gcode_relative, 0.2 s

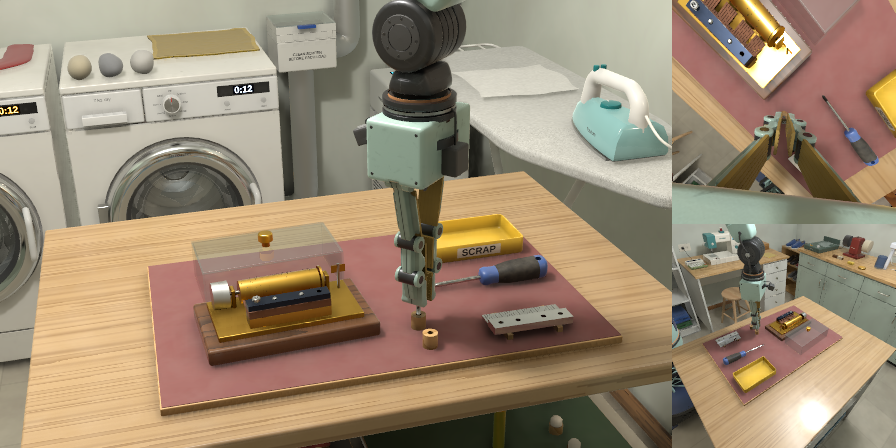R 453 -453 75, 0 0 -100, -73 -68 0, 9. Camera 755 580 652, -17 -90 -41, -98 20 -3

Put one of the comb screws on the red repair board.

G91 G1 X-0.1 Y0.0 Z-7.2 A0.0 B0.0 C0.0 S0.3
